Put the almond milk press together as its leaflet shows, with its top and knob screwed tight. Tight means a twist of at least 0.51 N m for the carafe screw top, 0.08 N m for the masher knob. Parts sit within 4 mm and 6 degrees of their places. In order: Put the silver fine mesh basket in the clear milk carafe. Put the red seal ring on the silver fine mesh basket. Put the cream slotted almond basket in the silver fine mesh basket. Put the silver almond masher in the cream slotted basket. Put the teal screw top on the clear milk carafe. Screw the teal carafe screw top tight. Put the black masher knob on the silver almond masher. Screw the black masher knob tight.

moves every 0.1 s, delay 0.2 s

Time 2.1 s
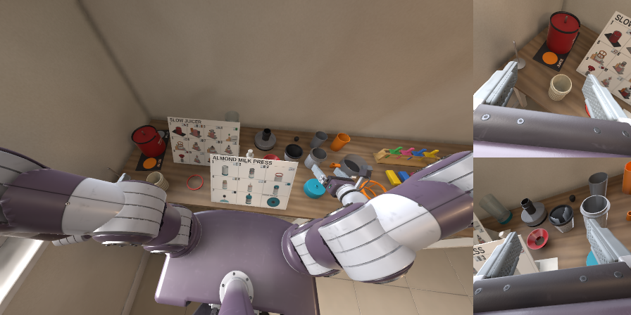C557 R594647331495542591598519496094e584555272 L383636311469553579593500537094e427541265

hold
R500497500 L500497500
R500490500e499490500 L500490500e501490500
R500481500e499482500 L500481500e501482500
R501475500e499476500 L500475500e502477500
R500475500e498476499 L501475500e503477500
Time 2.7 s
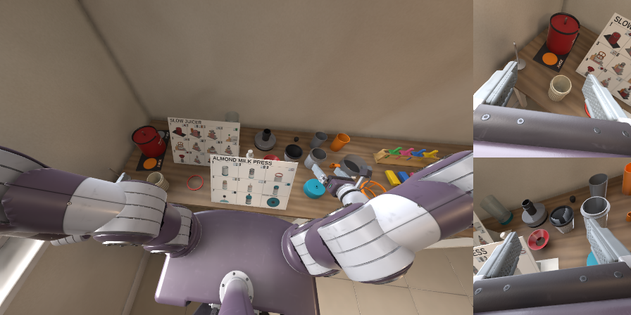C557 R594646331495542591598519496094e583556271 L383635311468553579593500537094e427542265

R500478500e500479500 L501478500e500478500
R500485500e505485502 L500485500e494483500
Le494492500
hold
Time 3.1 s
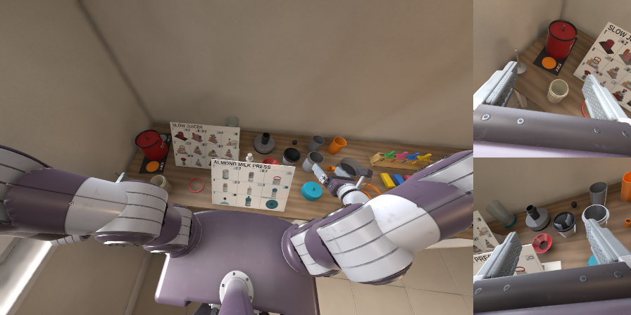C557 R594645331495542591598519496094e582555271 L383635311469553579593500537094e428542265

hold
hold
hold
B502500500
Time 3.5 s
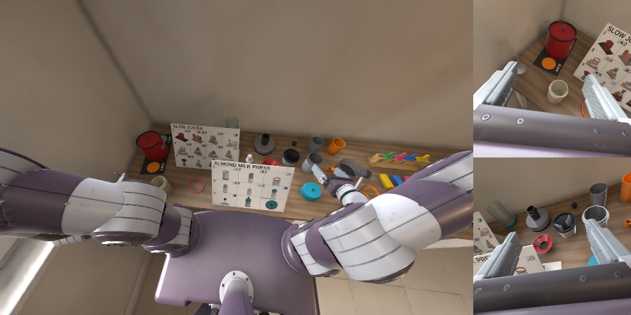C557 R594646331495542591598519496094e584555272 L383636311469553579593500537094e427541265

B511500500
B526499500
L501500505 B540499499
B551498499
B557498499
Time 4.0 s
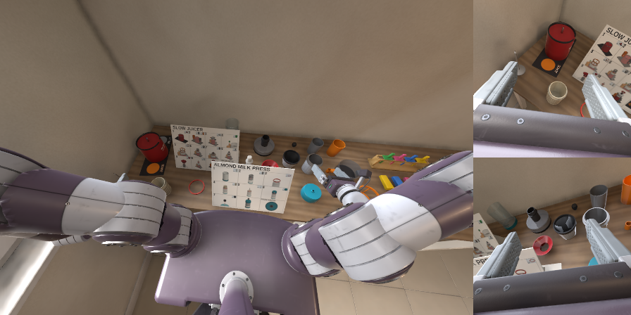C557 R594646332495541591598519496094e584555275 L383636312469552579593500537094e427541269

B557498499
B550499499
B539499500
B524499500
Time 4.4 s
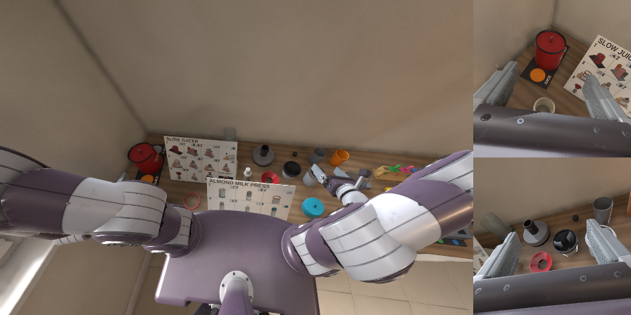C558 R594647330495543590598519496094e583555270 L383636311469553579593500537094e427541264

hold
hold
hold
hold
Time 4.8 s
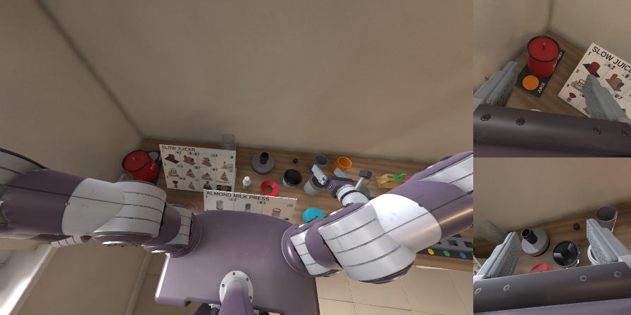C558 R594647329495543590598519496094e583555269 L383636309469553579593500537094e427541262

hold
hold
hold
hold
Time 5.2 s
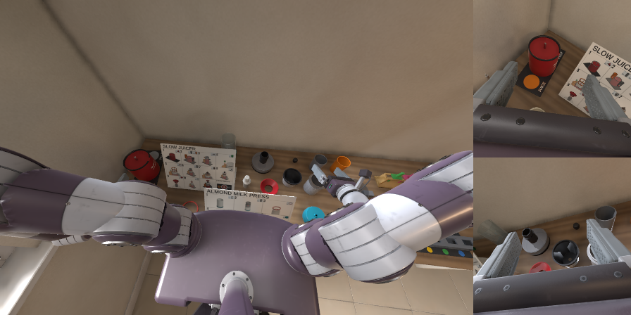C557 R594646331495542591598519496094e584555272 L383636311469553579593500537094e427541266

hold
R505510500497500499500
R511522503494499498500
R516533505491499497500
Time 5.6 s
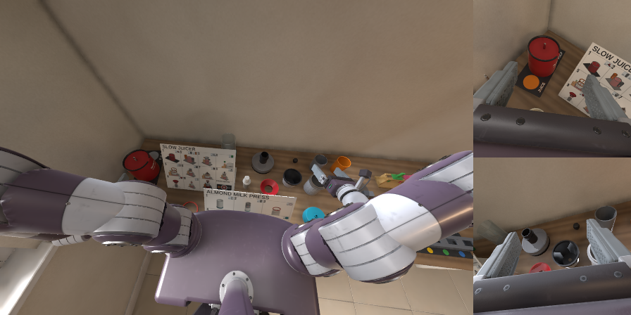C557 R594646331495542591598519496094e584555272 L383636311469553579593500537094e427541265

R520539505489499495500
R522543505488500495500
R523544505488500495500
R523544504488499495500
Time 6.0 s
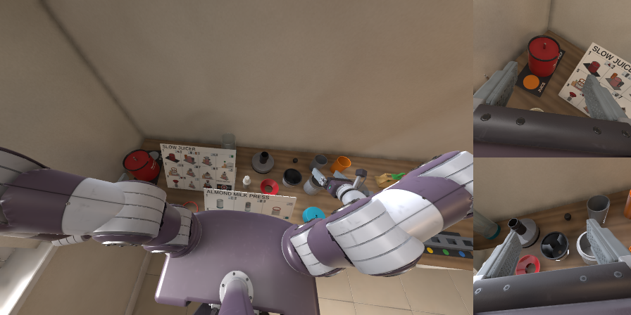C557 R600659332496552585599514496094e590561276 L383636311469553579593500537094e427541265

R522543504487499494500
R522542504487500494500
R521539503488500495500
R517532502491500496500
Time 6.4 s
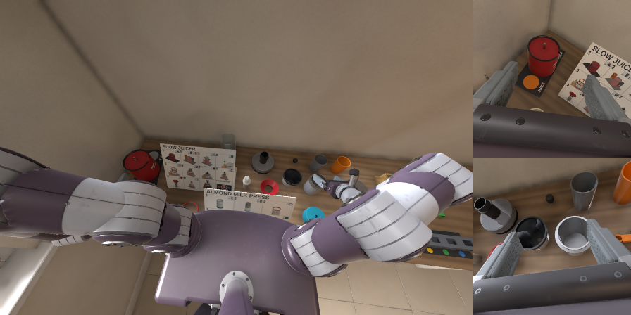C557 R609678335498566575600507496094e596572283 L383636311469553579593500537094e427541265

R512523502493500497500
R507512501
R503503500498501498500
hold
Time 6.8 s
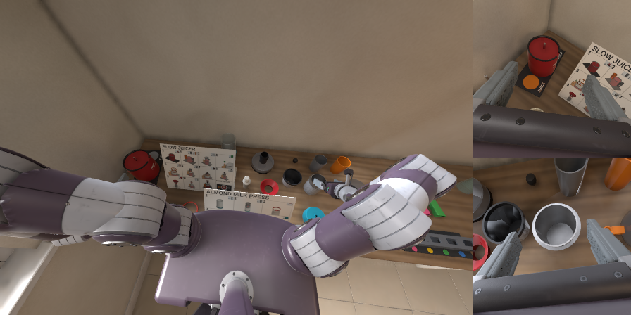C557 R616692336501576566600501497094e600581288 L383636311469553579593500537094e427541265

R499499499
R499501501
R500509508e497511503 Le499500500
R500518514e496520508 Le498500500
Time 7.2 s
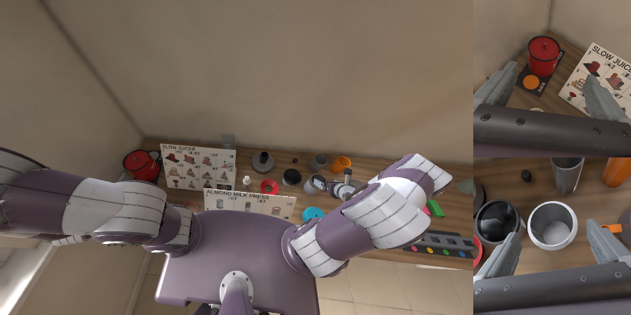C557 R617693336503577564600500496094e600582289 L383636311469553579593500537094e427541265

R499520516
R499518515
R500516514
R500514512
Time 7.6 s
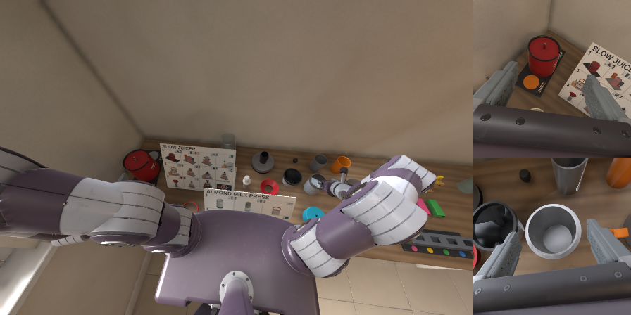C557 R617698341503577564600500496094e599588292 L383636311469553579593500537094e426541265

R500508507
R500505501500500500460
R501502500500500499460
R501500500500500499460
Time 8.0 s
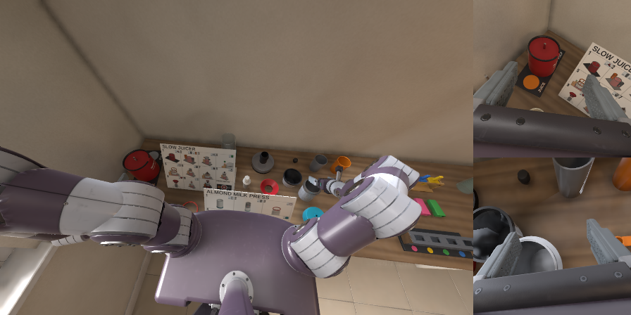C557 R617704346502577564600500496094e599594295 L383636311469553579593500537094e426541265

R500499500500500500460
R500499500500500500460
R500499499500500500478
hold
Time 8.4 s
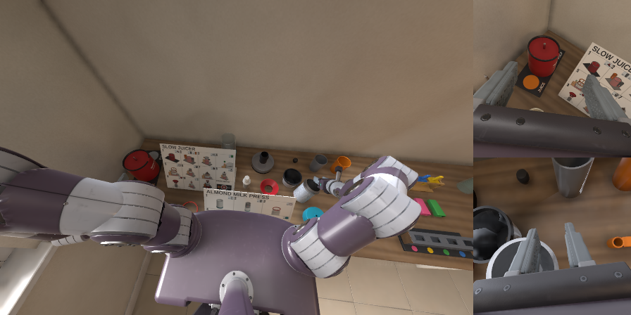C557 R617704346502576564600500496022e599594295 L383636311469553579593500537094e426541265

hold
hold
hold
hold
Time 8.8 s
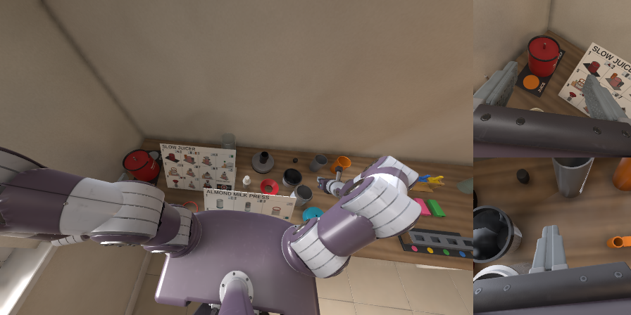C557 R617704346502577564600500496000e599594295 L383636311469553579593500537094e426541265

R499489495500500500528
R499478490
R497473486
R493475483500499500540
R489481482500493500540
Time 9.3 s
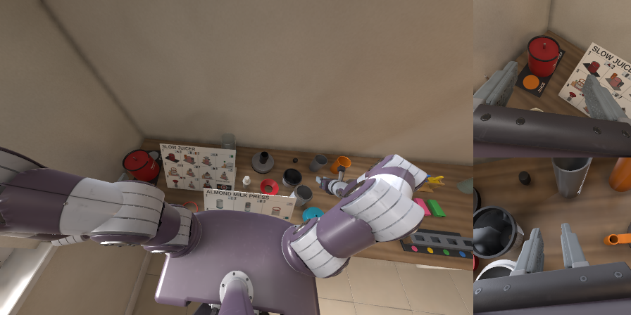C557 R617699343503576564600500496028e598590293 L383636311469553579593500537094e426541265

R487488483499486500536
R484494484499483500500
R482497483499482500500
R480499481499482500500e504498491
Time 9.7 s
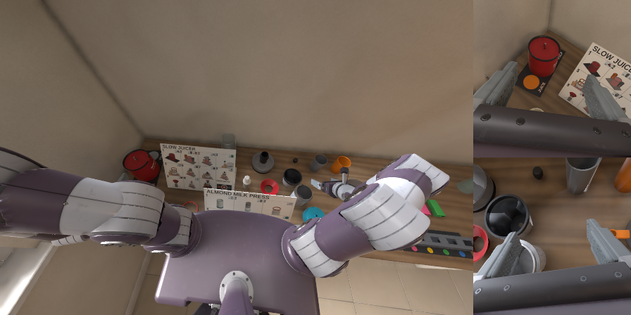C557 R612692336495577564600499508094e598582289 L383636311469553579593500537094e427541265

R478500480499481501500e503499492
R478500480499481501500e500500491 Le500500500
R480499480499482500500e500499493
R481500481499483500500e501499495
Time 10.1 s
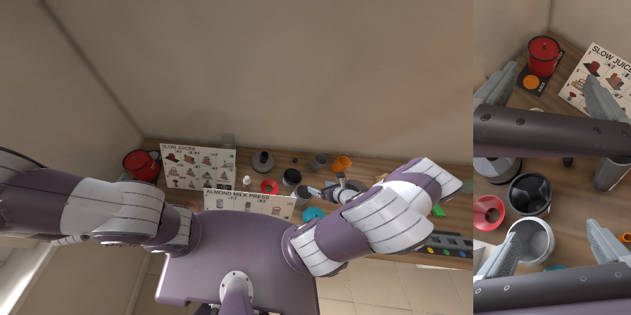C557 R604691328479578559594500534094e600580285 L383635311469553579593500537094e427541265

R483500483499485500500e502499498
R489500489499490500500e501499499
hold
hold
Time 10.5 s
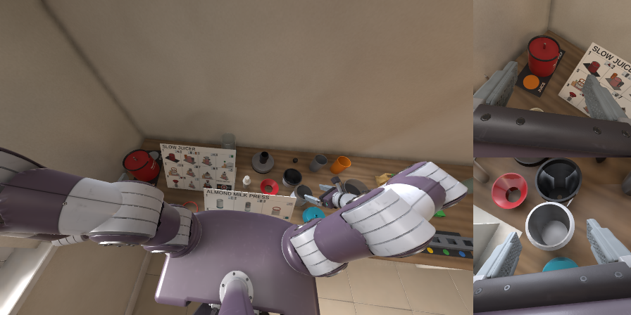C557 R597692321467579552584499554094e600580282 L383636311469553579593500537094e426541265

hold
R496507504e496508503 Le499500500
R493515509
R491519511
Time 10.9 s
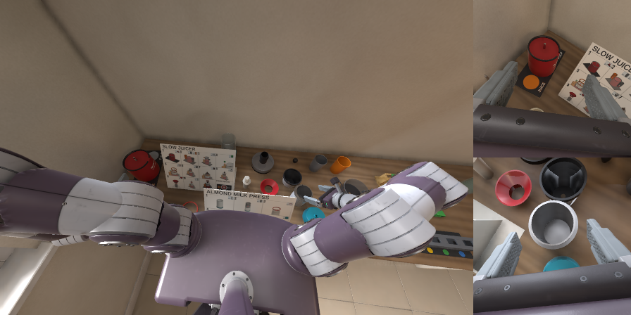C557 R596692321466579552583500555094e600580282 L383636311469553579593500537094e426541265

R491518511
R492516510500500500500
R494513509
R494512507
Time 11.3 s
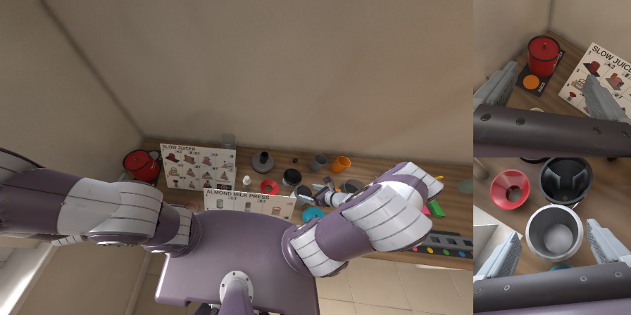C557 R592700325466579551583500555094e599586286 L383636311469553579593500537094e426541265

R495510506
R496506504e499505503 Le504502500
hold
R500500500
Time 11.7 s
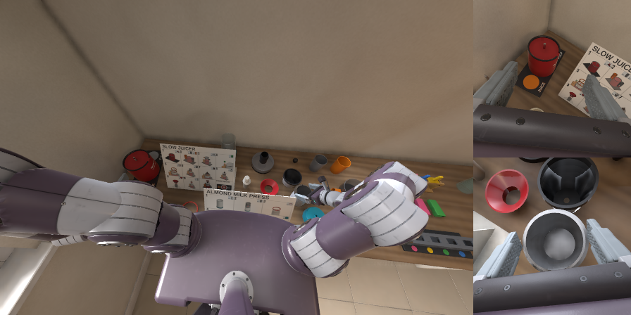C557 R590705328466579551583500555094e598591289 L383636311469553579593500537094e426541265

hold
R500500499500500500460
R500499499500500500460
R500499500500500500460
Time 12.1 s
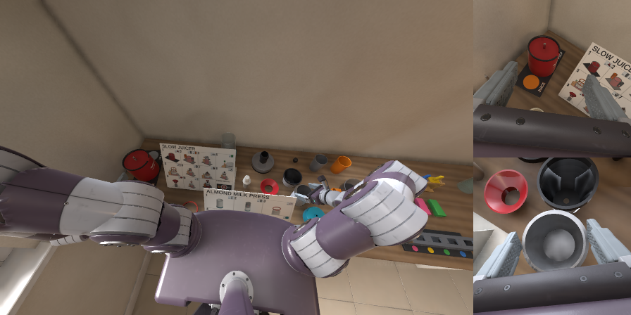C557 R590704329466579551583500555094e598591290 L383635311469553579593500537094e427540265

R500499500500500500490
R500500500500500500490
R500500500500500500490
hold
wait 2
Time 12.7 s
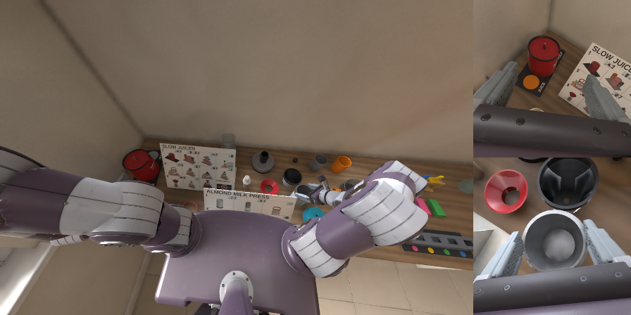C557 R590704329466579551583500555086e598591290 L383635311469553579593500537094e427540265

hold
R501485498e493488493
R502470496e486475487
R502458495e485464485 Le499499500
R501451494e486459486 Le501500500
R499448495
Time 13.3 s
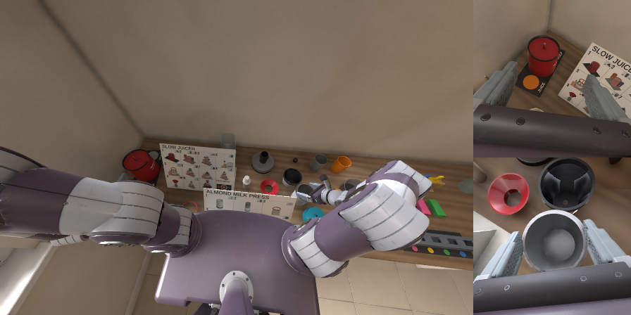C557 R590699328466579551584500555086e594587287 L383635311468553579593500537094e426540265

R495450499500499501500
R479461508500495501500
R463473518500491501500
R452484524500490501500
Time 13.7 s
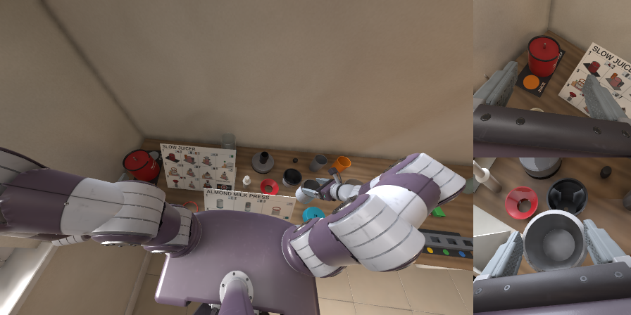C557 R590679326467579551584500555086e588569282 L383636311469553579593500537094e427541265

R449489526500490501500
R448491526501490501500
R450490526501490501500
R451490527501490501500
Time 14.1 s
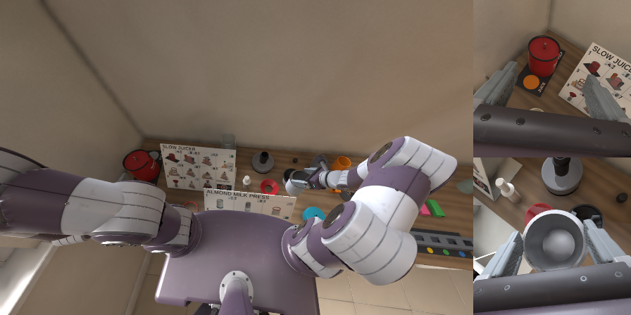C557 R573671335460580546576500565086e576563286 L383636311469553579593500537094e427541265

R453490530501490501500
R455490535501492501500
R458491538500494501500
R462491541500499501500
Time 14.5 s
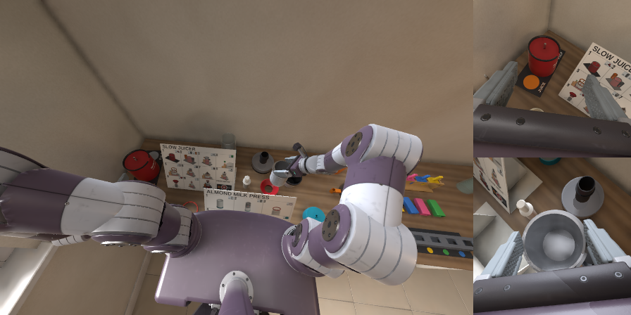C557 R552667347454579540566500575086e566561293 L383636311469553579593500537094e427541265

R465490544501503500500
R469490547501505500500
R471490549501506501500
R474490550501506501500
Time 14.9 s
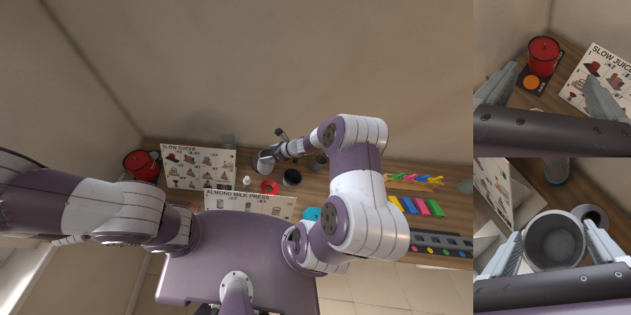C557 R536664363453579538564501577086e557562302 L383636311469553579593500537094e427541265

R475490551501505500500
R476490551501505500500
R477490549501506500500
R481491541502505500500
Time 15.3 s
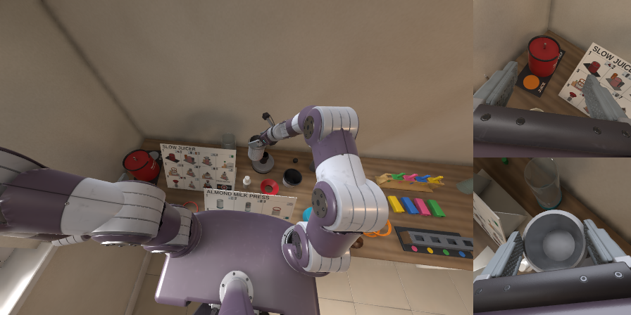C557 R524661384456580541569501572086e550565312 L383636311469553579593500537094e427541265

R486493531502504501500
R493495517
hold
hold
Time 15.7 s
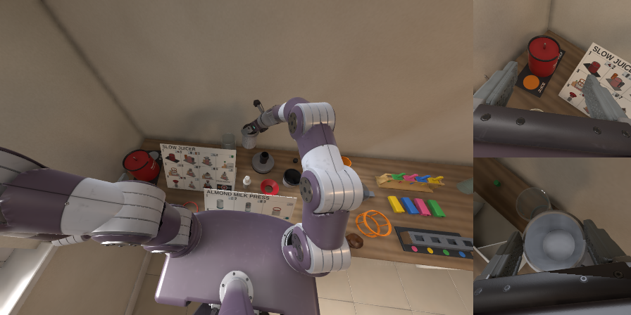C557 R516658401458579544574501568086e545570320 L383636311469553579593500537094e427541264

R501498498500500500500
R500499499
hold
R499499500
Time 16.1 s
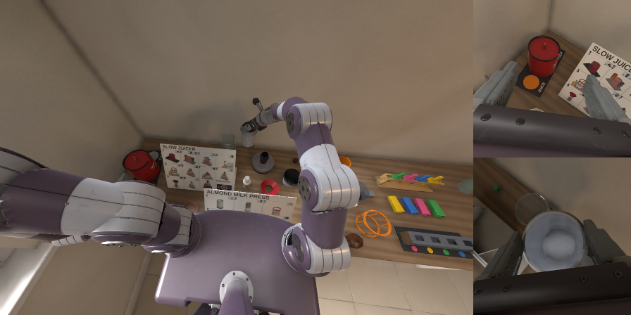C557 R515658403458579545574501567086e545571321 L383636311469553579593500537094e427541265

R490499503
R478499506
R466500510
R459500513
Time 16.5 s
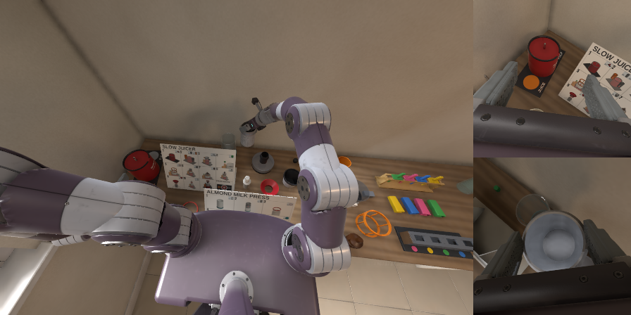C557 R513658404458579545574501567086e543572322 L383636311469553579593500537094e427541265

R456500515
R457500514
R464500512
R472502508
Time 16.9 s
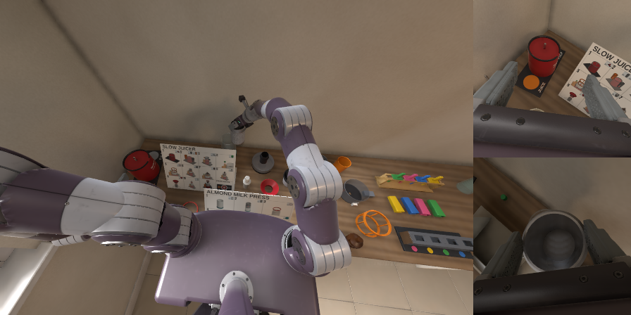C557 R497659409459580544574501567086e535577325 L383636311469553579593500537094e427541265

R484506504
R494511501
R500514500
R501518499
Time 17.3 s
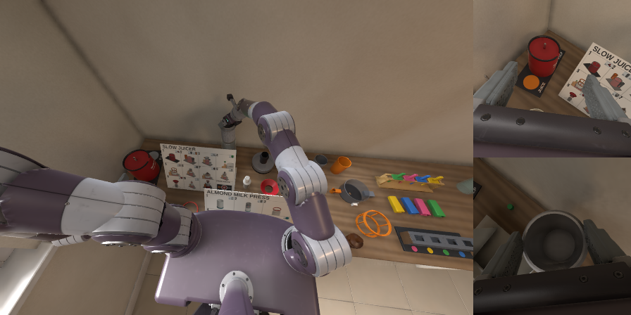C557 R485661413459579545574501567086e528585327 L384636311469553579593500537094e427541264

R501525499
R501535498
R501539499
R502539499
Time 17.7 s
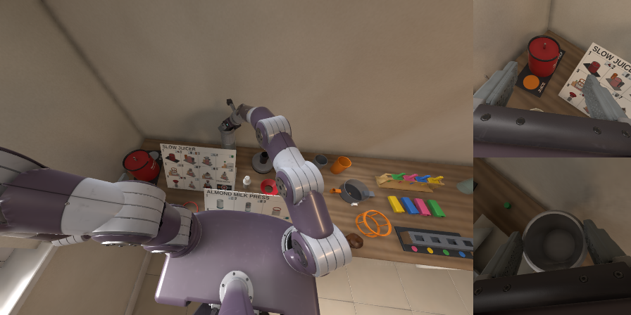C557 R485669413458579545574501567086e527591329 L383636311469553579593500537094e427541265

R502533499
R501525498
R501517498
R501511498
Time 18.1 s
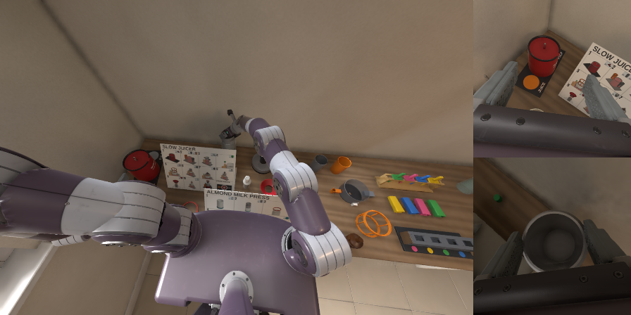C557 R485685413458579545574501567086e527603331 L384636311469553579593500537094e427541264

R501506499
R501501499
hold
hold
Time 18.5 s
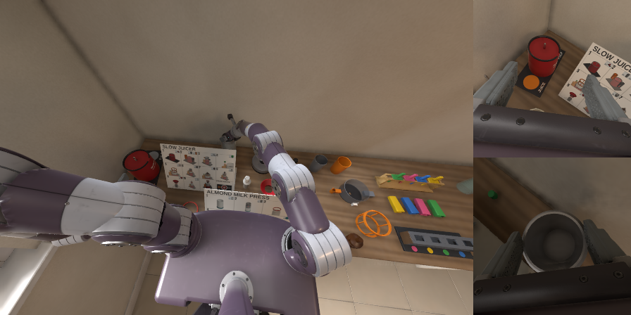C557 R485691414458579545574501567086e527609331 L383636311469553579593500537094e427541265

hold
hold
R501499498500500500514 L510509505498505500460e497506503
R502498498 L519520512497509500460e490511507
R507490494 L526530517495514499460e482517511
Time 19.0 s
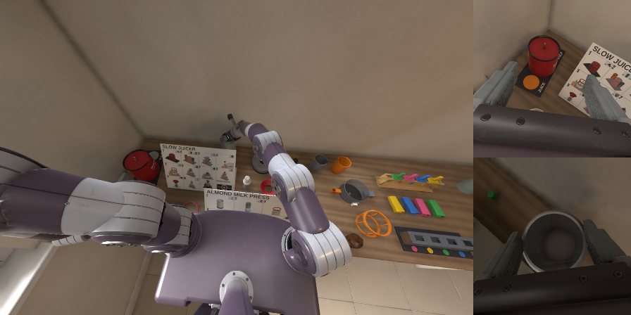C557 R485691414458579545574500567086e527609331 L384636311469553579593500536094e427541265

R513479491 L530537518494517499472
R523475492500501500500 L532541515494518499500
R533475497500503500500 L531543511494517499500
R544479504499505500500 L529546506493514500500
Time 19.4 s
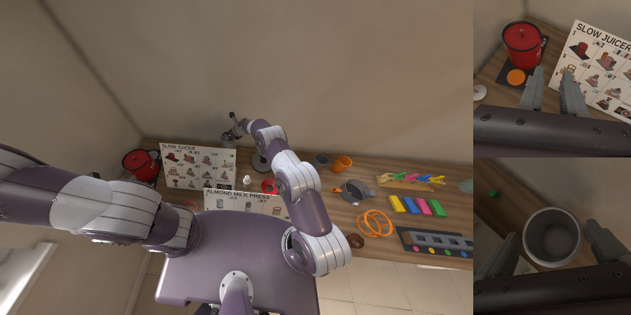C557 R488684411458579546574500567094e528601330 L395649318486560579599501516026e420545268

R550483507499506500500 L527549501493510500500
R554487502500506500500 L524551496493506500500
R554491493500506500500 L521552490492504500500
R553493485500507500500 L518552485492503500500
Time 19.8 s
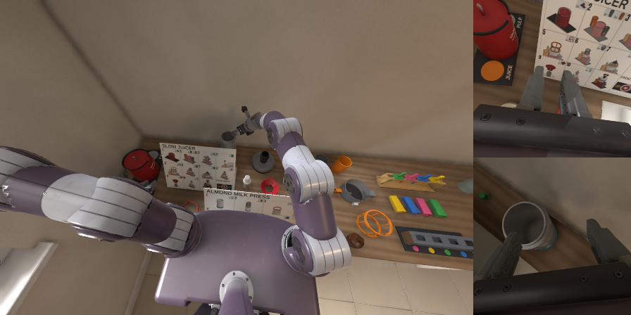C557 R506677413462579548579501561094e537592329 L406669321501567574600501497026e409559276

R552496479500508500500 L516552481493502501500
R552497475500508500500 L515552480493502501500
R551498474500507500500 L515552480492502501500
R550499473500507500500 L515552480492502500500
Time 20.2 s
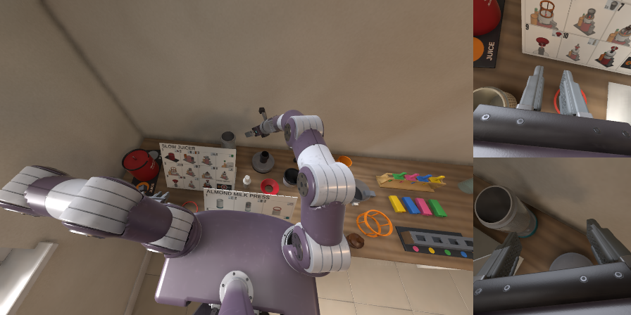C557 R528674407467578553585501553094e547584325 L413691315505574568600501492026e400578278

R549501473500507500500 L514549481493502500500
R549500472500506500500 L512541484494502501500
R548500470500506500500 L509530487495502501500
R547500469500507500500 L505516492
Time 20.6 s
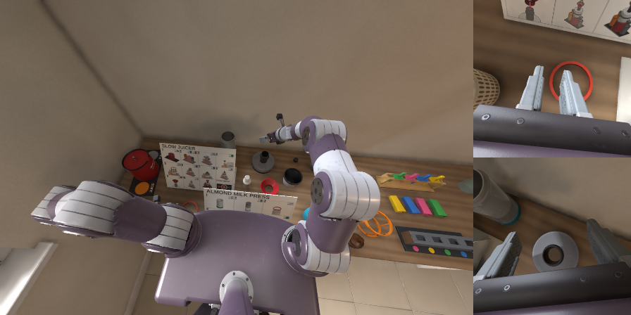C557 R548674396472578556590501544094e557580317 L419713308507580560599500489026e396598276

R546500467500507500500
R545499466500507499500
R544500465500508499500
R541500463499509500500 L501499499
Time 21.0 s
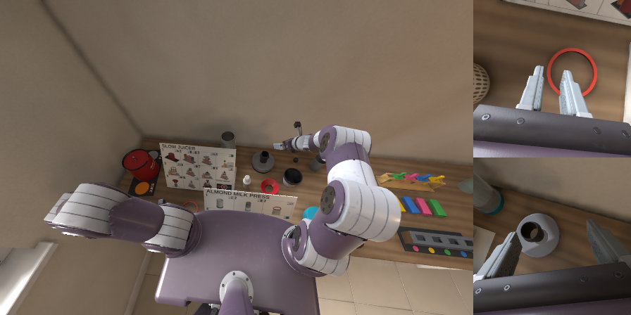C557 R567674384477577560593501536094e566578307 L420719306508581557599500487026e396606275

R540500461500509500500
R538500459500509500500
R537500458500509500500
R535500458500509500500
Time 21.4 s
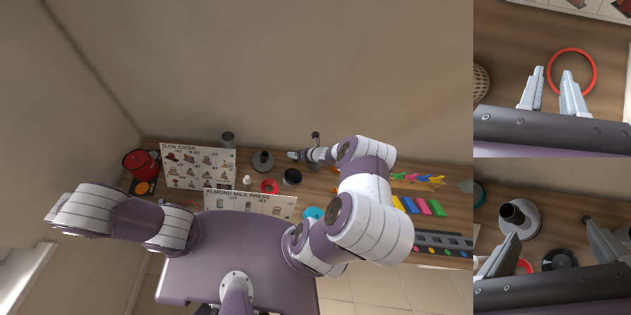C557 R584674368485577562597500524094e572575297 L421719306507582557599500487026e396606275

R533500460499509500500
R527500466499508500500
R521500475499506499500
R512500486
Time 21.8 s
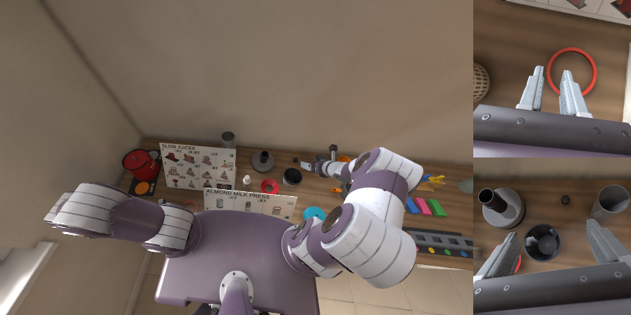C557 R598674352492576564599501511094e576573286 L421719306507582557599500487026e396606275

hold
R501501499500500500500
hold
hold
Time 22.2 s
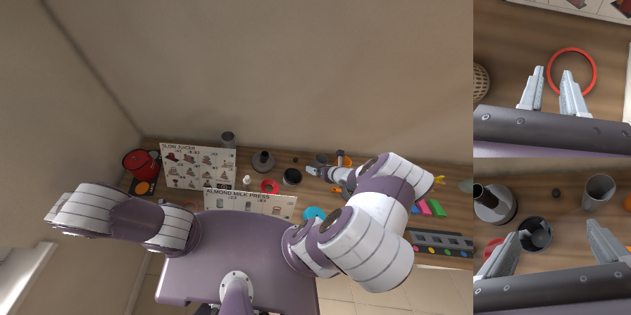C557 R602674347495577564600500508094e577572283 L421719306507582557599500487026e396606275

R500499500
hold
L500505503
L500516509
L500523512
L500523513
